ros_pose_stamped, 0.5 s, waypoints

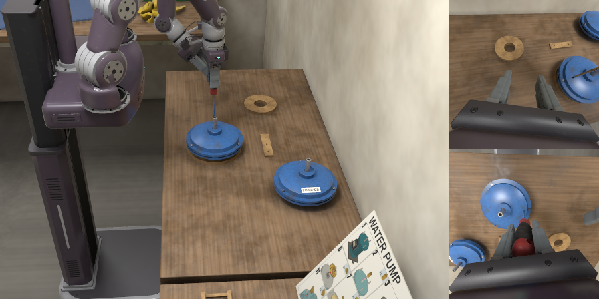R 367 68 222, -1 0 -100, -20 98 0, 33. L 369 250 169, 68 -24 -69, -34 -94 0, 48. Base. Camera 261 -1403 1080, 8 79 -61, 100 -9 2
right_pose: {position: {x: 0.3667, y: 0.0682, z: 0.2223}, orientation: {x: 0.100, y: -0.995, z: 0.001, w: 0.005}}
right_gripper: {position: 0.0328}
left_pose: {position: {x: 0.3689, y: 0.2498, z: 0.1694}, orientation: {x: 0.906, y: -0.161, z: 0.385, w: 0.066}}
left_gripper: {position: 0.0477}
base: {forward: 0.0000, left: 0.0000, turn_left: 0.000}

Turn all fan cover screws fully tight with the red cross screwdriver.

right_pose: {position: {x: 0.3672, y: 0.0867, z: 0.1989}, orientation: {x: 0.108, y: -0.994, z: 0.000, w: 0.004}}
right_gripper: {position: 0.0236}
left_pose: {position: {x: 0.3688, y: 0.2491, z: 0.1694}, orientation: {x: 0.905, y: -0.167, z: 0.385, w: 0.066}}
base: {forward: -0.0003, left: -0.0001, turn_left: 0.000}
